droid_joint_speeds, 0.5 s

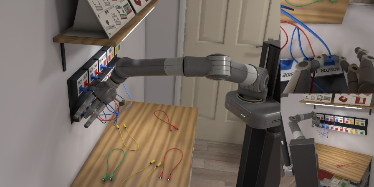R joints -30 65 -73 75 -90 -55 94, 869 -133 1106, 56 -22 -80, 53 84 15, 12, tips 0 -11 175, 30 95 177, 0 25 179, -30 95 176. Torso joints 826. Base. Camera 1164 1232 1852, -34 -84 -42, -93 37 1

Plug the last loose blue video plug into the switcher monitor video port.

[-0.04, -0.02, -0.01, 0.06, 0.00, 0.02, -0.03, 1.00, 0.000, 0.000, 0.000, 0.000, 0.000, 0.000, 0.000, 0.000, 0.000, 0.000, 0.000, 0.000, 0.000, 0.000, 0.000, 0.000]
